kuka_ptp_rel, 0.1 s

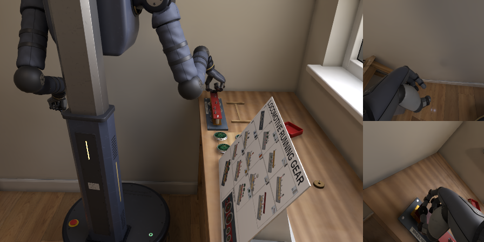R joints -13 22 9 112 -3 -89 66, 369 -421 812, -6 12 -99, 38 -92 -14, 7, tips 14 32 107, 21 63 109, 6 45 70, -10 42 62, -22 41 56. L joints -46 -8 11 114 -27 -39 50, 204 317 706, 0 0 -100, -70 -72 0, 10, tips 15 -29 124, 15 -64 126, 6 -44 74, -10 -40 66, -22 -39 59. Torso joints 781. Base. Camera -1017 -492 1418, 86 14 -49, 17 -99 1

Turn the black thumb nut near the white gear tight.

R: GRIP(0.0)
